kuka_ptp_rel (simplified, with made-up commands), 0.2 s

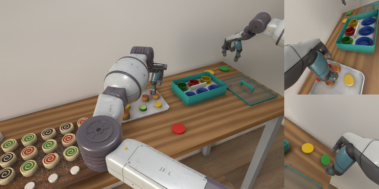R joints 136 59 -89 80 -100 66 -157, 901 -461 107, 0 0 -100, 100 0 0, 41, tips 22 15 153, 21 101 155, 9 54 92. L joints 133 36 -89 82 98 -59 -3, 885 61 76, -1 -1 -100, -65 76 0, 42, tips 21 -15 153, 21 -101 155, 9 -55 93. Torso joints 291. Camera 103 528 676, 73 -36 -58, -47 -88 -5

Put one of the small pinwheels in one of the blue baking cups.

R: GRIP(41.5)
L: PTP_REL {A1 -0.78, A2 0.24, A3 0.04, A4 -0.04, A5 -0.36, A6 0.45, A7 -0.40}
